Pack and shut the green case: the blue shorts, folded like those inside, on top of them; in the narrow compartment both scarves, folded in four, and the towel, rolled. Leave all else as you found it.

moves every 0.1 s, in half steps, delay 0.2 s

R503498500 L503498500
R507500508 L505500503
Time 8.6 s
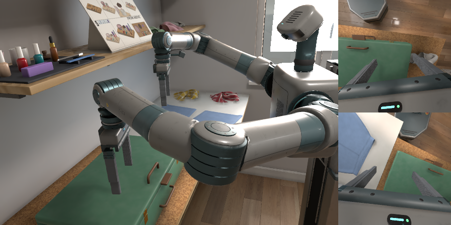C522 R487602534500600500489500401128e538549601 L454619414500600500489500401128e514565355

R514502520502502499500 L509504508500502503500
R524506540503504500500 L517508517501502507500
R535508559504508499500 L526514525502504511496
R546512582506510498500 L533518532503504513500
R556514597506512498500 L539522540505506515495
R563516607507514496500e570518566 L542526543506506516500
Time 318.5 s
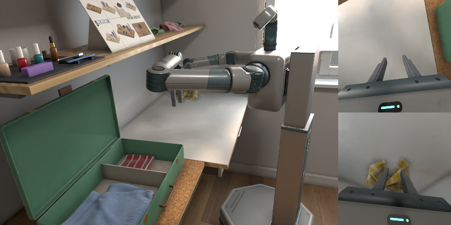C522 R523671765493596527400494494041e612598739 L501636608500600500443500418056e482574526

R493500492491544505500
R494502490491544505500
R494500490490544503497
R495502491490544503500
R495500491490542503500
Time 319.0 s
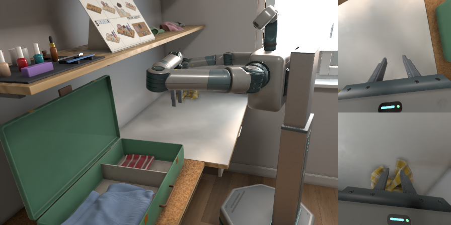C522 R521672763498598521403492524039e607599736 L501636608500600500443500418056e482574526

R494502490490542503500
R494500490490542503500
R492500491490544503500
R492500491490544503500
R492500491490544503500
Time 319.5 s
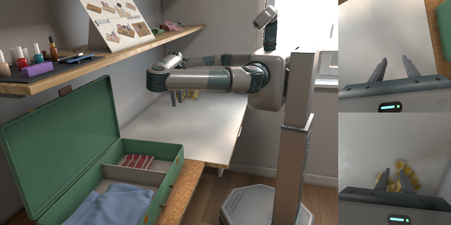C522 R520672761501599514415493552036e603600733 L501636608500600500443500418056e482574526

R494500490491544505497
R492500488490542506500
R494500490490542506500
R493500492490540503500
R493500492491536502500
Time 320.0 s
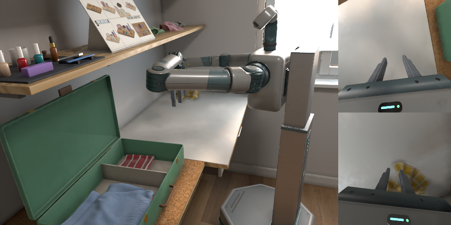C522 R518673760502600507435496575033e599601731 L501636608500600500443500418056e482574526

R495500494494530502500
R496500493494522502500
hold
R500498497498506501500
hold
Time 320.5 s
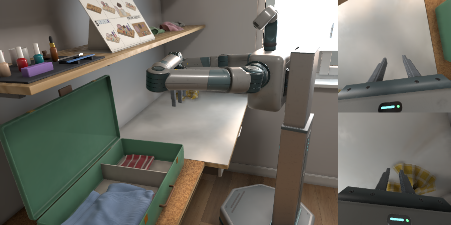C522 R516673758500600501454500589033e597602730 L501636608500600500443500418056e482574526

hold
hold
R504504499
R504512499
R503526500
R503536500
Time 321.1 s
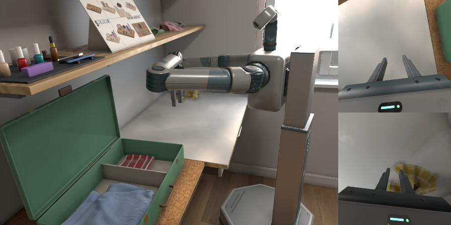C522 R516674758500600500456500590033e597602730 L501636608500600500443500418056e482574526

R503542500
R503542500
R501536502
R503528500
R502518499
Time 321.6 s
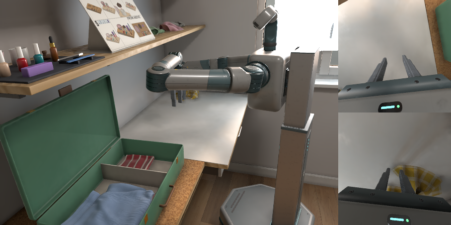C522 R516681759500600500457500590033e596605728 L501636608500600500443500418056e482574526

hold
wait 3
R503498497
R503502497
R504504499
R504506499
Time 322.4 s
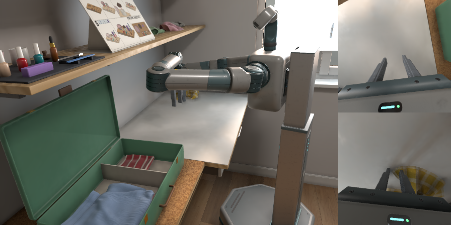C522 R516685759500600500456500590033e595607727 L501636608500600500443500418056e482574526

R502506499
R502506499
R502506499
R503506497
hold
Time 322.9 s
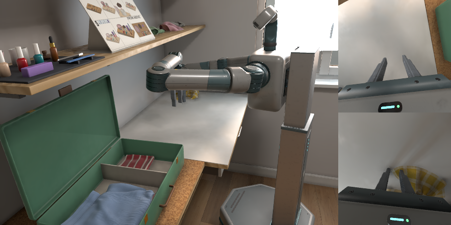C522 R516686759500600500457500590033e595608727 L501636608500600500443500418056e482574526

R503504497
hold
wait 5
R503504497500500500494
R503504500
R501504502499500498496
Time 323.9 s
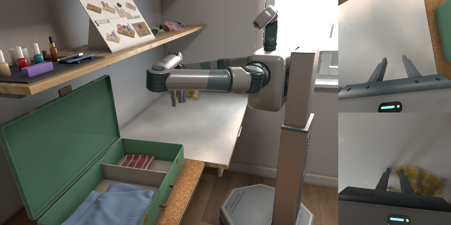C522 R516686759500600501457499590033e595608727 L501636608500600500443500418056e482574526

R501504504
R501504504499500498495
R501504504
R503504503500500500496
R501504504
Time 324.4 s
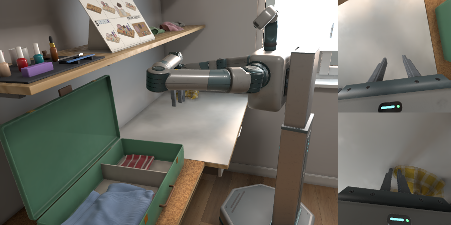C522 R515686760500600500457500590018e593608726 L501636608500600500443500418056e482574526

R501504504500500500496
R501504504
R503504503500500500497
R501504504
R502504506500500500497
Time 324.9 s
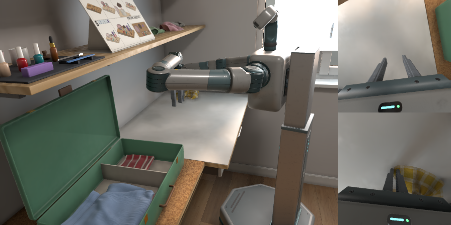C522 R515686761500600500457500590002e592607725 L501636608500600500443500418056e482574526

R502504506
hold
hold
hold
hold
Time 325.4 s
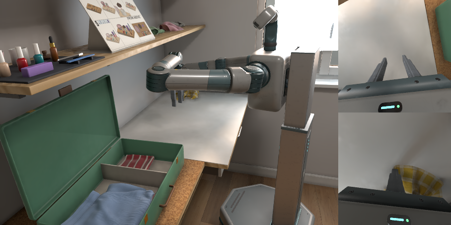C522 R514686762500600500457500590000e591607724 L501636608500600500443500418056e482574526

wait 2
R505502496
R507496489
R508490482
R512480474
R512474468
R511470467
R509474471
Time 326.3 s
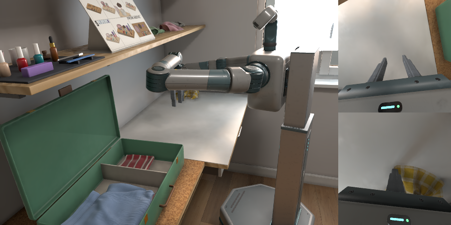C522 R515685760500600500457500590000e594607726 L501636608500600500443500418056e482574526

R506480476
R505488485
hold
hold
hold
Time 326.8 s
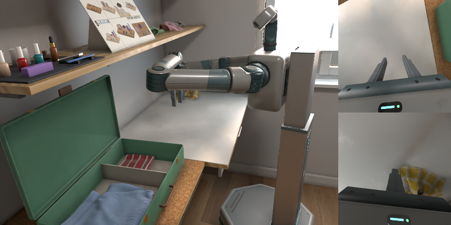C522 R516681755500600501457500590000e598606730 L501636608500600500443500418056e482574526

hold
R503498503500500500510
R501498507500500500517
R499496514
R497496518500500500512
R498496523
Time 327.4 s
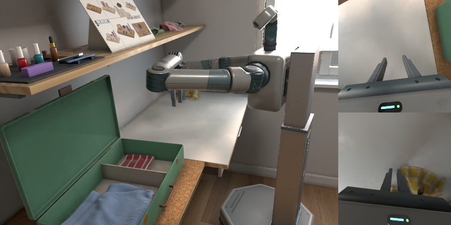C522 R516680755500600500457500590017e598606730 L501636608500600500443500418056e482574526

R498498523500500500505
R500498521
R499498517
R501498510501500502500
hold
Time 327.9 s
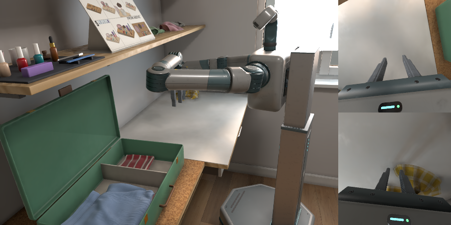C522 R515680759500600500457501590034e595605728 L501636608500600500443500418056e482574526

hold
hold
hold
R502506499
R502514499
R502520499
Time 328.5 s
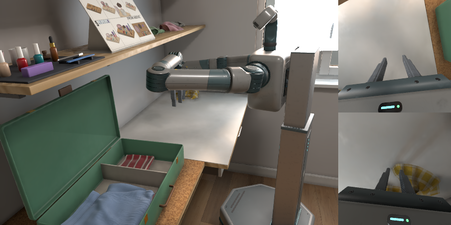C522 R515680760500600500457500590034e594605727 L501636608500600500443500418056e482574526

R503522500
R502516499
hold
hold
hold
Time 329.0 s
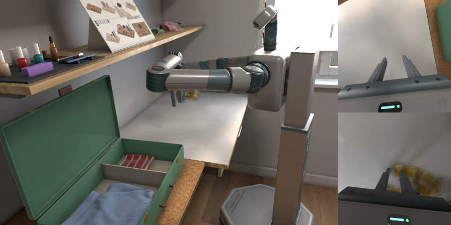C522 R515684761500600500457500590034e593606726 L501636608500600500443500418056e482574526

hold
R503500497
R503502497
R504504499
R504506499
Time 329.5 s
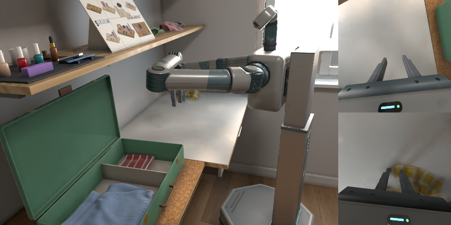C522 R515685761500600500457500590034e593607726 L501636608500600500443500418056e482574526

R502506499
R502506499
R503506497
R503506497
hold
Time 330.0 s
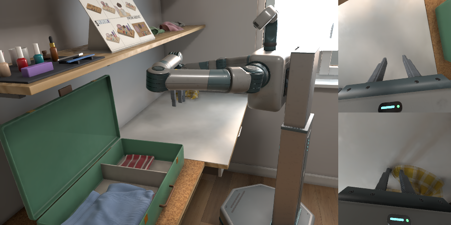C522 R515686761500600500457500590034e593607726 L501636608500600500443500418056e482574526

R503504497497500500500
hold
hold
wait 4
R502504499500500500495
R503504500
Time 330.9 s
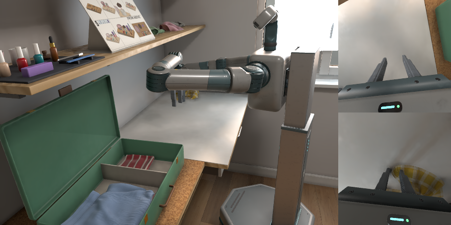C522 R515686761500600500457500590034e592607725 L501636608500600500443500418056e482574526

R501504502498500501495
R503504503
R501504504498500501496
R501504504
R501504504499500498495
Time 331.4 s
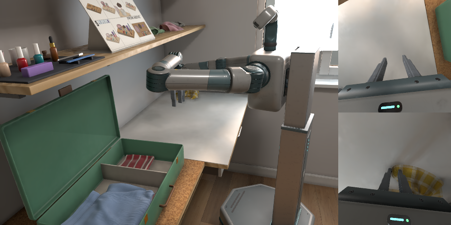C522 R515686761500600500457500590019e592607725 L501636608500600500443500418056e482574526

R501504504
R501504504500500500496
R501504504
R501504504500500500497
R502504506
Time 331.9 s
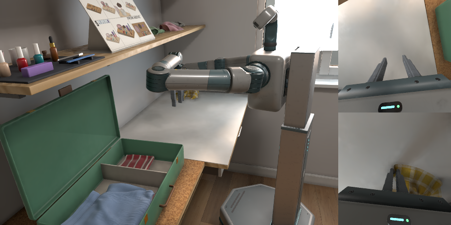C522 R514686762500600500457500590010e589607723 L501636608500600500443500418056e482574526

R501504504500500500497
R501504504
R503504503
hold
hold
